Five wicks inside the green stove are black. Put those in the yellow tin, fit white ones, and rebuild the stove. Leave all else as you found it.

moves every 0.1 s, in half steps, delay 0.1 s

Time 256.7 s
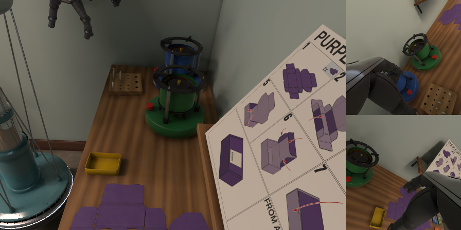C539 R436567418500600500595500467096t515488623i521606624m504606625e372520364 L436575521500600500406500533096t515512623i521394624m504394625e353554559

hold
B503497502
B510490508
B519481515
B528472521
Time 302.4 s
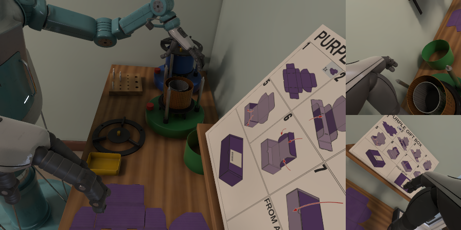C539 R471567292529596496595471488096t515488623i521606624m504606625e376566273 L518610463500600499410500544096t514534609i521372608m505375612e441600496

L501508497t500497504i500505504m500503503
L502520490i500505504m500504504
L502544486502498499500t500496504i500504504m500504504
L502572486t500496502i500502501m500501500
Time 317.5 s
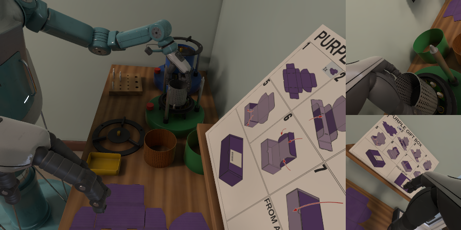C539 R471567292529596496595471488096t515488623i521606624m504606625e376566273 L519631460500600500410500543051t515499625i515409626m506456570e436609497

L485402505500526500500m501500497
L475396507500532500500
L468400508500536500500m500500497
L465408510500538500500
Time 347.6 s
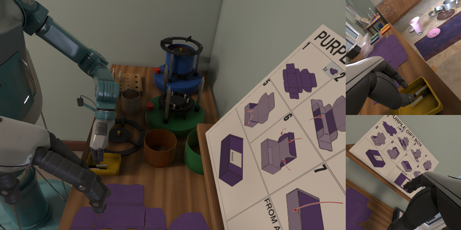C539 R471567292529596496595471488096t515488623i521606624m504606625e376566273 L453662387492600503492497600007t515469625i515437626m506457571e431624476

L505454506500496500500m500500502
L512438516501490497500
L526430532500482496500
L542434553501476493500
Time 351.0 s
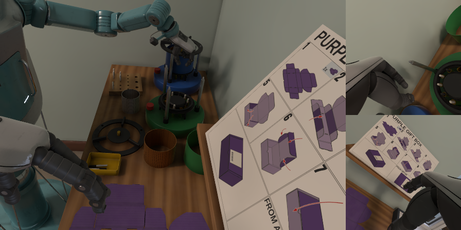C539 R471567292529596496595471488096t515488623i521606624m504606625e376566273 L521614472503596529401500511007t515469625i515437626m506457574e441593501

L501592497
L499598498
L499594498e484532503
L499584498
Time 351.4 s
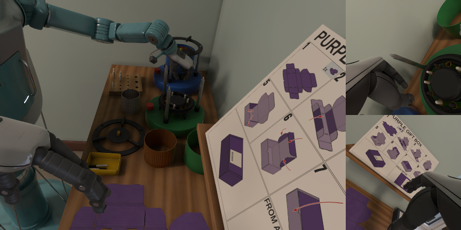C539 R471567292529596496595471488096t515488623i521606624m504606625e376566273 L521632471503596529401500511007t515469625i515437626m506457574e438601501

L500562500
L499542498
L500526500
L500520500
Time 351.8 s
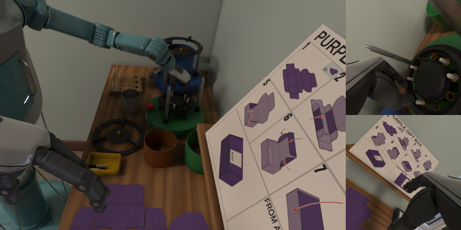C539 R471567292529596496595471488096t515488623i521606624m504606625e376566273 L521646471503596529401500511007t515469625i515437626m506457574e436606501

L500512500
Lt500501500
Lt500502500
Lt500503500
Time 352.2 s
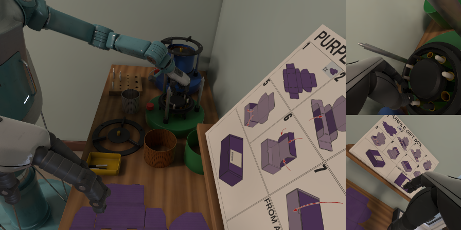C539 R471567292529596496595471488096t515488623i521606624m504606625e376566273 L521649471503596529401500511005t515467624i515437626m506457574e435607501

hold
Lt500497501i500506500
Lt500498501
Lt501497501i501506500
Lt500495500i501507500
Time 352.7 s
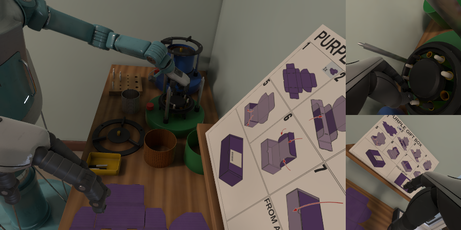C539 R471567292529596496595471488096t515488623i521606624m504606625e376566273 L521649471503596529401500511001t515465625i516441626m506457574e435607501

Lt500495500i500502500
Lt500494500i500501499
L501490502t500497499i501508498
L501474502t501493497i502511496m500500498
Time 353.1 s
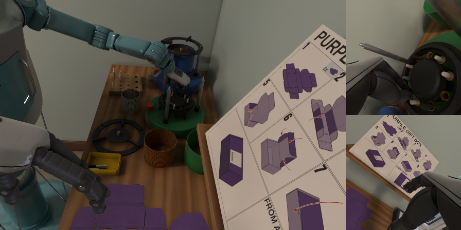C539 R471567292529596496595471488096t515488623i521606624m504606625e376566273 L521648471503596529401500511000t515462625i516443627m506457574e435607501

L500448500m500500497
L498422501i502509497m500500497
L496402495500502500500t501495498i501506498m500500497
L490394487498508501500m500500497
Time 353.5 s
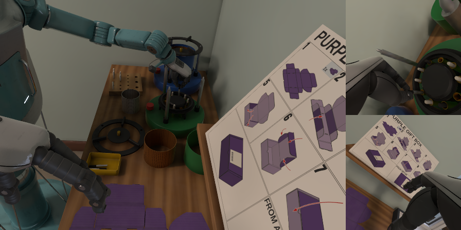C539 R471567292529596496595471488096t515488623i521606624m504606625e376566273 L521636471503596529401500511000t515463625i517445626m506457571e437603502

L475402470498514501500
L457422449497518503500t501494498
L439444431497520503500e506482499
L430460420497524503500
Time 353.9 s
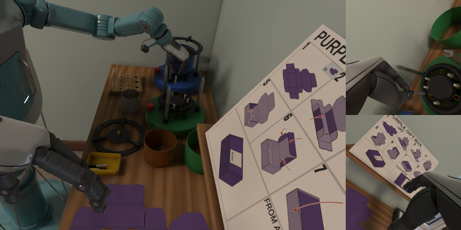C539 R471567292529596496595471488096t515488623i521606624m504606625e376566273 L514617463505596527402499522000t515463624i516445626m506457568e439597502

L426474417497526503500t501493498m500499500
L426486415498528505500t501492498i501507498m500499499
L429500418498528505500i501508498
L433516423496526506500t501491498m500500498
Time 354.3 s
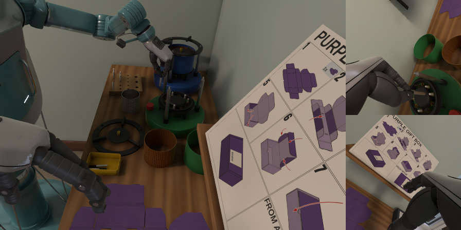C539 R471567292529596496595471488096t515488623i521606624m504606625e376566273 L499612446509597525409498540000t515462624i516445626m506456568e440596501

L437532426496526506500t501492498i501509497m500500498
L437544426498528505500t501494498
L434548425498530505500t501495499i501506498
L432550424498530505500m500500501
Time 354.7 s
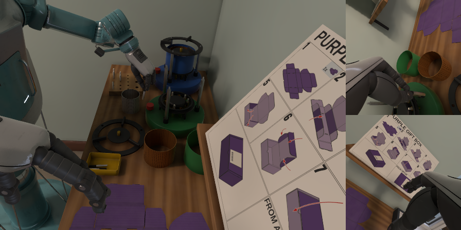C539 R471567292529596496595471488096t515488623i521606624m504606625e376566273 L485619430510597521419495558000t515463625i516445626m506456566e440602496

L433550423498530505500m500500502
L433552423498528505500t501494498
L433552423498526505500e497530464
L433550423498526505500
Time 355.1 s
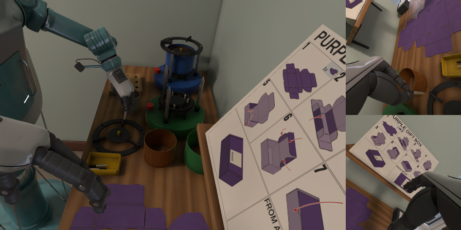C539 R471567292529596496595471488096t515488623i521606624m504606625e376566273 L471630413511598518433494574000t515463625i516445626m506456567e439609489

L433550423498524505500
L434550425499522503500
L445542437499516503500
L462530456499510503500
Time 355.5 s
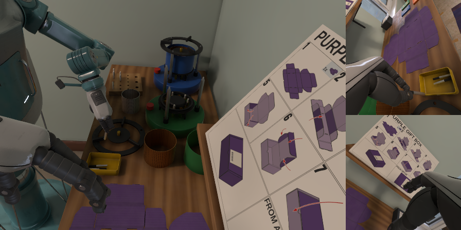C539 R471567292529596496595471488096t515488623i521606624m504606625e376566273 L457641397511598516446492584000t515463625i516445626m506456567e438615480

L477518475499506503500
L490506489
hold
hold
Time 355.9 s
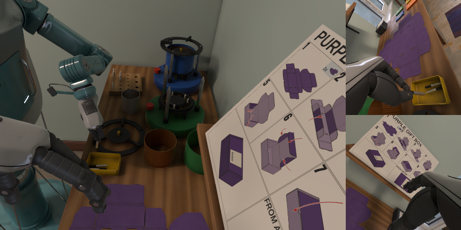C539 R471567292529596496595471488096t515488623i521606624m504606625e376566273 L453644393510598515449492586000t515463625i516445626m506456567e436618475

L503508501500500504500
L503516501499500512500
L504526500500500524500
L507536501501500530500
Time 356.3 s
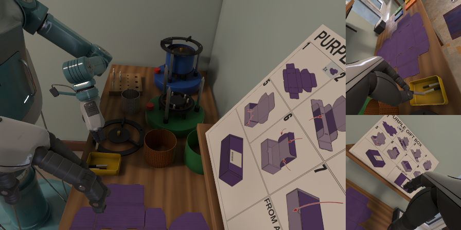C539 R471567292529596496595471488096t515488623i521606624m504606625e376566273 L453646393504599515450489586000t515463625i516445626m506456567e436619475

L506554499500500524500
L503570501500500515500
L500564500
L500544500
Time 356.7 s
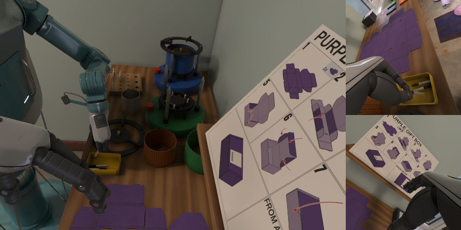C539 R471567292529596496595471488096t515488623i521606624m504606625e376566273 L453658393488598516453481586000t515463625i516445626m506456567e434621475

L500522500
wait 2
L500500500
hold
Lt501497499i501503499
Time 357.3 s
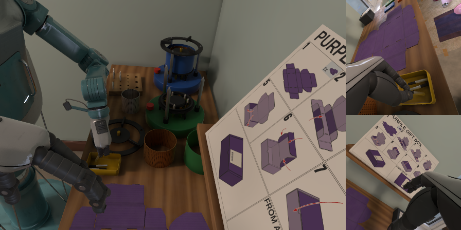C539 R471567292529596496595471488096t515488623i521606624m504606625e376566273 L453662393489598516453481586000t515463625i516445626m506456567e432623476

Lt500501500i500501500
Li500499500
Lt500502500i500499500
Lt500502500i500498499
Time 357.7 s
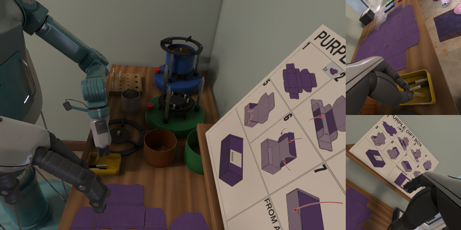C539 R471567292529596496595471488096t515488623i521606624m504606625e376566273 L453662393489598516452481586000t515464625i516445627m506456568e432623476

Lt500502500i499495500
Lt500506499i498488498m500500503
Lt500506499i498487497m500501504
Lt500503500i499493498m500501505
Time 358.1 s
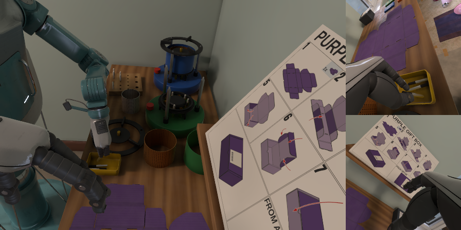C539 R471567292529596496595471488096t515488623i521606624m504606625e376566273 L453662393489598516452481586005t515469624i516441626m506456569e432623476

Lt501499500i500498500m500500502
Lt500498500m500500502
Lm500500502
L500490500i500501500
L500474500i500501500
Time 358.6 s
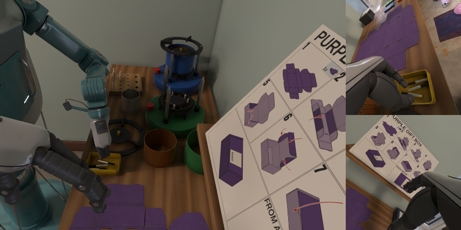C539 R471567292529596496595471488096t515488623i521606624m504606625e376566273 L453662393489598516452481586008t515469624i515436625m506457573e432623476

L507452506498494501500
L517432514496482502500
L532426527495472503500
L550434541495466503500
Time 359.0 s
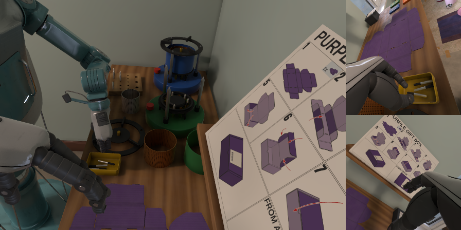C539 R471567292529596496595471488096t515488623i521606624m504606625e376566273 L455653394487598514448482583007t515469624i516437625m506457574e434621476

L558444548495462503500
L555448547495460503500e512476530
L551450543494462501500
L550454541494462501500
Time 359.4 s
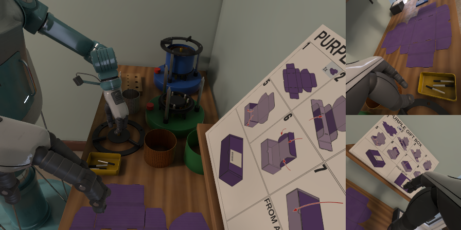C539 R471567292529596496595471488096t515488623i521606624m504606625e376566273 L466640403483598505428484567007t515469624i516437625m506457574e437616481

L547456540493462499500
L545458541493460499500
L544458539493460499500
L544458537495462498500
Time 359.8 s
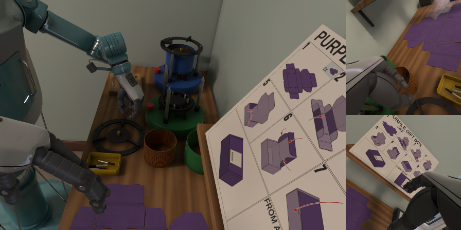C539 R471567292529596496595471488096t515488623i521606624m504606625e376566273 L476630411483598495412487545007t515469624i516437625m506457574e438613485

L544460537495462498500
L542460538494462496500
L542462538494460496500
L544464537494462496500
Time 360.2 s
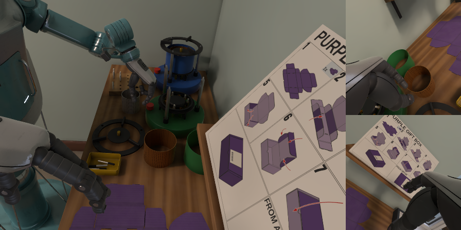C539 R471567292529596496595471488096t515488623i521606624m504606625e376566273 L485622419487598486402490519007t515469624i516437625m506457574e440609487

L546468538494462496500
L547472540496462495500
L549474544496460495500
L551478543496460495500
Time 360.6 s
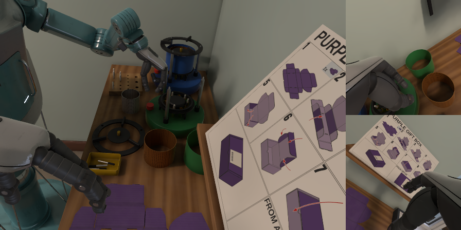C539 R471567292529596496595471488096t515488623i521606624m504606625e376566273 L495615427495598479401493491007t515469624i516437625m506457574e441606487

L552482546497462493500
L555486547497462493500
L558490550497462493500
L563496550497462495500
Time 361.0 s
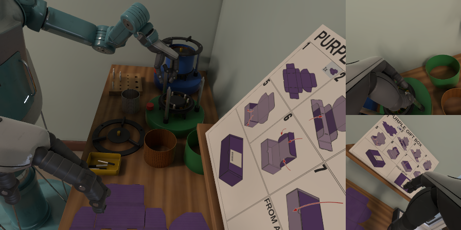C539 R471567292529596496595471488096t515488623i521606624m504606625e376566273 L507611436505597476407496463007t515469624i516437625m506457574e443603487

L567502555497462495500
L571504558498462492500e509480496
L563506555498468492500
L548506542499478494500
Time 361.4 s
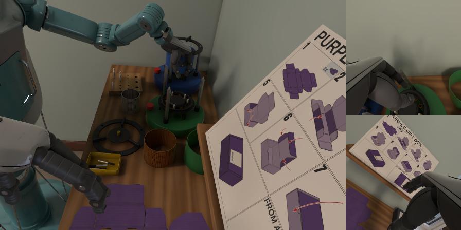C539 R471567292529596496595471488096t515488623i521606624m504606625e376566273 L521610448516596476421498439007t515469624i516437625m506457574e445599486

L529506524501488497500
L510502508502494499500
L503500501
hold
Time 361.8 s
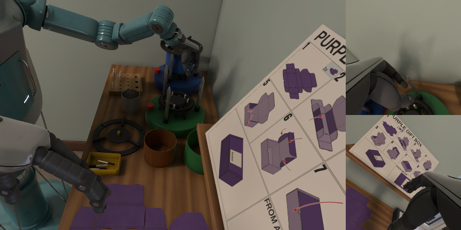C539 R471567292529596496595471488096t515488623i521606624m504606625e376566273 L528611454520595478428500431007t515469624i516437625m506457574e446597485

hold
L500512500
L500528500
L500554500
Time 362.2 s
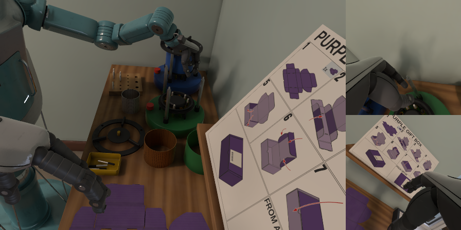C539 R471567292529596496595471488096t515488623i521606624m504606625e376566273 L528612454521595479428500431007t515469624i516437625m506457574e446598485

L500578500
L500592500
L500596500
L499592498500502500500e480534505
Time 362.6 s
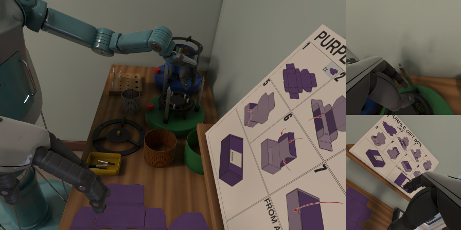C539 R471567292529596496595471488096t515488623i521606624m504606625e376566273 L528629454521595479428500431007t515469624i516437625m506457574e442605485

L500582500
L500562500
L500542500
L500526500
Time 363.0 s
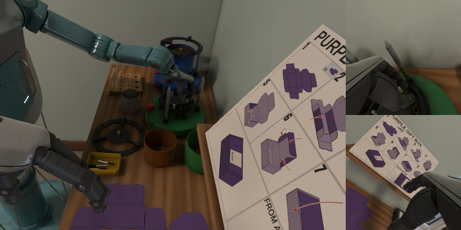C539 R471567292529596496595471488096t515488623i521606624m504606625e376566273 L528645454520596478427500431007t515469624i516437625m506457574e439611485

L500520500
hold
L500504500
hold
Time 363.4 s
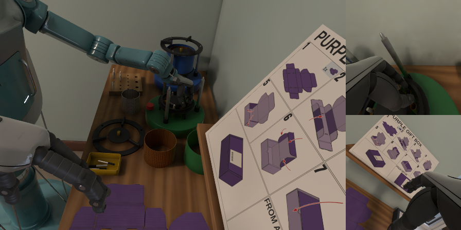C539 R471567292529596496595471488096t515488623i521606624m504606625e376566273 L528648454520596478428500431007t515469624i516437625m506457574e438613485

hold
Lt500496500i500504500
hold
Lt500496500i500504500
Lt500496500i500504500
Li500504500
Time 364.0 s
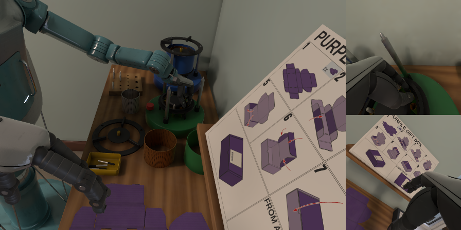C539 R471567292529596496595471488096t515488623i521606624m504606625e376566273 L528649454520596478427500431001t515465624i516441625m506457574e438613485

Lt500496500i500504500
Lt500496500i500499500
Lt501500500i500502500
Lt501497499i501506498m500500499
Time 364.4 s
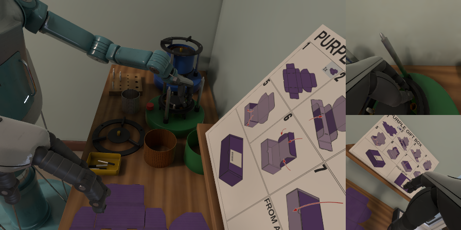C539 R471567292529596496595471488096t515488623i521606624m504606625e376566273 L528648454520595478427500431000t515462625i516442626m506457574e438613485

Lt500496498i501509497m500500497
L500492500t500494498
L499476498t500493498i501507498m500500497
L499452498m500500497
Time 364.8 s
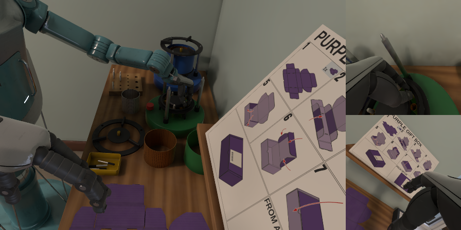C539 R471567292529596496595471488096t515488623i521606624m504606625e376566273 L529647454520596478427500431000t515462624i516445625m506457572e438613485

L500426500t501494498m500500497
L500408500m500500497
L500398500500502500500e523456507
L498408490500508500500m500500497
